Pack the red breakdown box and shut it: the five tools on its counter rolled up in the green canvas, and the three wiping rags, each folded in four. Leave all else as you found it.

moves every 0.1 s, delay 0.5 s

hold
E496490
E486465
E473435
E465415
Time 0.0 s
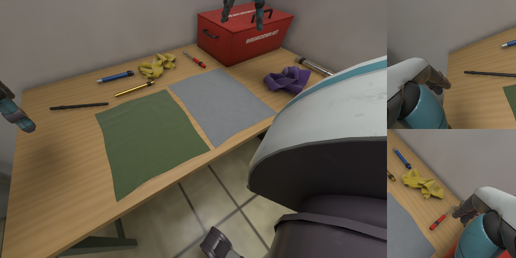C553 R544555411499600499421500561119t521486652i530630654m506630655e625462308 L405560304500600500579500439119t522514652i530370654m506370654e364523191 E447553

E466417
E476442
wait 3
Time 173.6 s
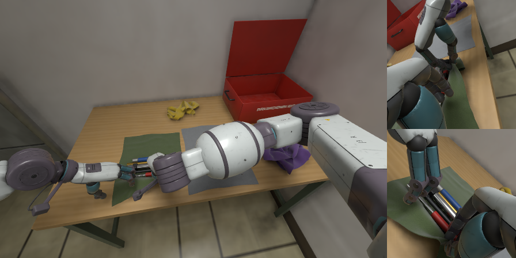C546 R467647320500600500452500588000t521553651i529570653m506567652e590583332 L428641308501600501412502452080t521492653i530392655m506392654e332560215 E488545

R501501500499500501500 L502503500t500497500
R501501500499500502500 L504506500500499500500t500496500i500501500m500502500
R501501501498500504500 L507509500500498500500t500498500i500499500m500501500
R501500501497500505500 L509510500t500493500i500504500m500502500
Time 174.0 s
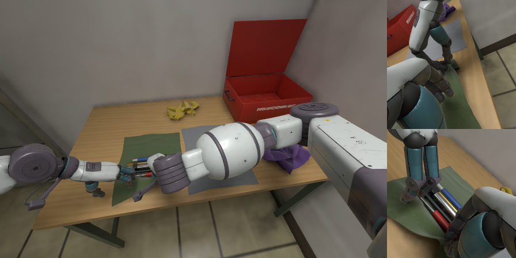C546 R467647319500600500452500588000t521553651i529570653m506567652e591583332 L428642308500600500408500460080t521492653i530392655m506392654e332560217 E488545

R502501501497500506500 L509512499500498501500t500498500i500501500
R502501500497500506500 L507512499t500498500i500504500m500505500
R502502500497500506500 L504512500t500498500i500501500m500501500
R501502500497500506500 L502512500500499500500t500490500i500506500m500503500
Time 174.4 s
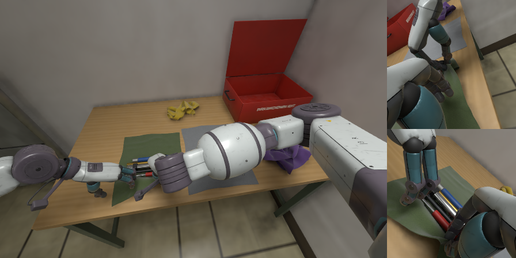C546 R467648319498600500452500588000t521553651i529570653m506567652e592583331 L429643308500600500409500459077t521490653i530392655m506393654e332561217 E488545

R501502501497500505500 L501512500t500500501i500502500
R501502500497500505500 L500510500t500497500i500503500m500503500
R501502500497500504500 L500509500t500505500i500499500m500501500
R502502499498500504500e510500495 L500509500
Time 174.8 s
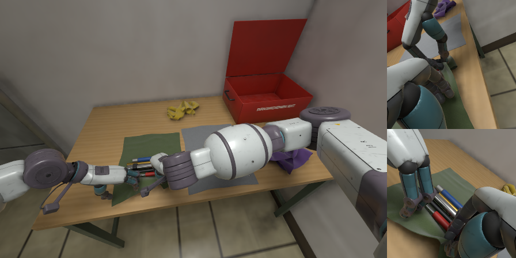C546 R467648319491599495452500588000t521553651i529570653m506567652e597585328 L432648308499600500410499457070t521487653i530395655m506396654e333563220 E488545

R501501500498500504500 L500507500
L500505500
R500502500499500502500 L500504500
L499503500
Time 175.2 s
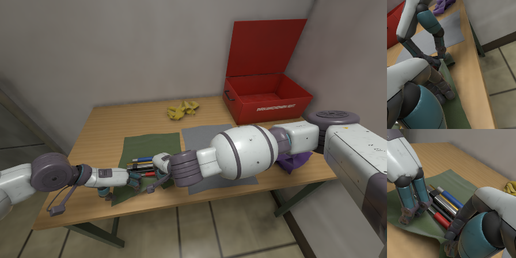C546 R467649319484598491452500588000t521553651i529570653m506567652e602586326 L432652308499600500410499456063t521482653i530398655m506398655e333565221 E488545

hold
Lm500499500
hold
hold
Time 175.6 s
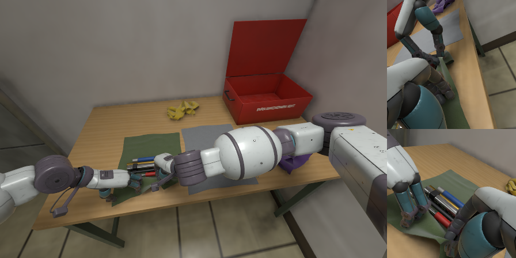C546 R467649319480597489452500588000t521553651i529570653m506567652e605586324 L432654308499600500410499456067t521486653i530398655m506398654e333566221 E488545

Li500501500
R500499501
Lt500501500m500499501
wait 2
L500503500t500499500m499500500
L501503501t500491500i500505500m500503500
L502503501t501481498i500512499m500506499
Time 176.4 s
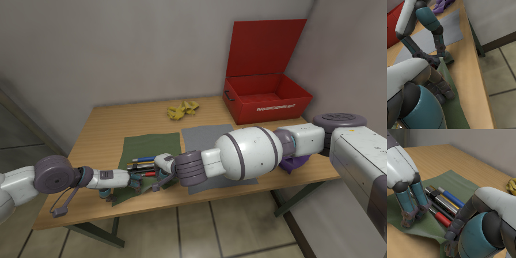C546 R467649319479597489452500588000t521553651i529570653m506567652e606587324 L432654308500600500410500456067t521486653i530398655m506398654e333567221 E488545

L502503501t502470495i500519497m500510498
L502504501t502472494i500520497m500511498
Ri500484494 L501503501t501482496i500518497m500511499
L501503501t500495500i500511499m500508500
Lt499503502i500503500
Rt504521491m500495498 L502502501t499508503i500498501m500500501
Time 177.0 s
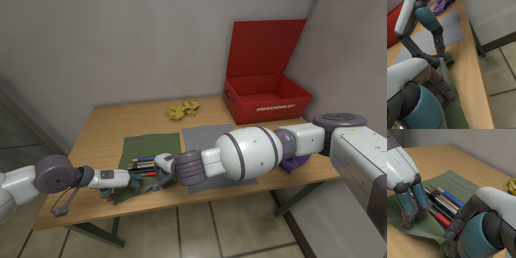C546 R467649319479597489452500588000t521553651i529570653m506567652e606587324 L433654308500600500410500456057t521479653i530402655m506401654e334567222 E488545

Lt499513503i500494502m500498501
L502502501t499516503i500491502m500496501
Rt504522491 L502503501t499511503i500493503m500499502
L503503501t499508502i500494502m500500502
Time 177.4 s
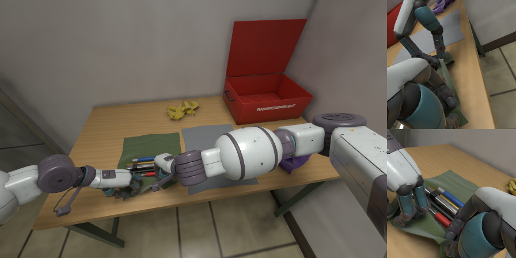C546 R467649319479597489452500588000t521553651i529570654m506567652e606587324 L434655309499600500410500456014t523452648i530421652m506415652e334567223 E488545

L502504501t500501501i500496501m500500501
Ri500483493 L502505501t500499500i500500501m500502500
Rm501494498 L502505501t501490498i500504499m500502499
Lt502482496i500508498m500504498
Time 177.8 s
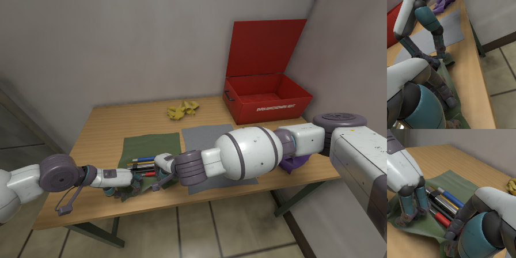C546 R467649319479597489452500588000t521553651i529570654m506567652e606587324 L434655309499600500410499456027t522464652i530419653m506414653e334568224 E488545

Lt502482496i500508498m500504499
Rt503522490 Lt501491498i500505499
Lt500500501i500500501
Lt499504502m500500501
